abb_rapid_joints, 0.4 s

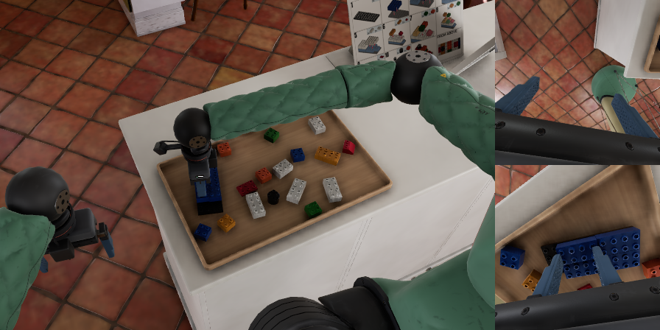R joints 78 1 -96 90 78 -84 7, 635 292 56, 0 0 -100, 99 -10 0, 45. L joints -53 70 62 137 86 -103 30, 406 559 230, 0 0 -100, 0 -100 0, 110. Torso joints 811. Base. Camera -48 360 1033, 58 -16 -80, -26 -97 1
T_ROB_R: MoveAbsJ [78.2,0.6,-95.6,90.3,78.0,-84.0,6.8], vmax, fine, tool0;
T_ROB_R: g_MoveTo 45.5;
T_ROB_L: MoveAbsJ [-53.3,69.9,61.5,137.2,86.2,-103.0,29.7], vmax, fine, tool0;
T_ROB_L: g_MoveTo 110.0;
Set_torso [811.2];
Set_base [0.0,0.0,0.0];

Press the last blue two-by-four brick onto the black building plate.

T_ROB_R: MoveAbsJ [77.7,0.5,-96.0,90.0,77.5,-83.6,6.6], vmax, fine, tool0;
